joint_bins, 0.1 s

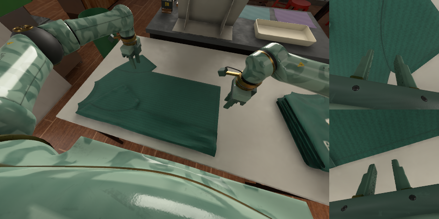R joints 93 43 -93 108 -129 102 -50, 471 -186 76, -1 -1 -100, 99 -11 -1, 30. L joints 90 38 -87 65 115 -100 -37, 612 305 66, 1 -1 -100, 100 -10 1, 40. Torso joints 274. Base. Head 15 62. Camera 155 17 490, 45 12 -88, 26 -97 0

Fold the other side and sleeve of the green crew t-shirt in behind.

128 128 128 128 128 128 128 69 128 128 128 128 128 128 128 92 128 135 129 123 128 128
